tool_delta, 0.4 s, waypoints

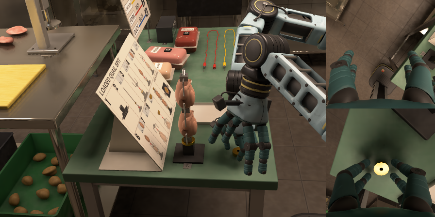R 161 706 874, 0 100 0, -43 0 90, 43, tips 19 -29 131, 19 30 131, -19 31 131, -19 -31 131. L 111 517 630, -28 94 -20, -43 7 90, 112, tips 19 66 131, 19 -66 131, -19 -66 131, -19 66 131. Base. Camera 729, -5 53 85, 100 9 0

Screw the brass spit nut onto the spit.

R500501507500500500497t500501500i500498500m500498501r500502501 L500500500 B500500500
